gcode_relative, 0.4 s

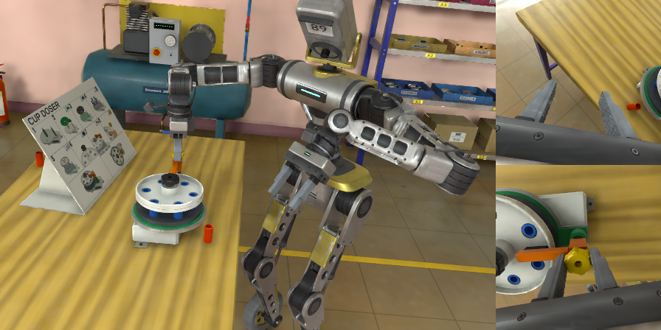R 468 -169 173, 0 0 -100, -57 -82 0, 33. L 479 260 241, 67 -6 -74, -9 -100 0, 60. Base. Camera 1194 853 761, -63 -64 -44, -74 67 9

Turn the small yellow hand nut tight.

T1 G91 G1 X0.2 Y-0.2 Z0.1 A0.2 B0.0 C-29.8 S29.7
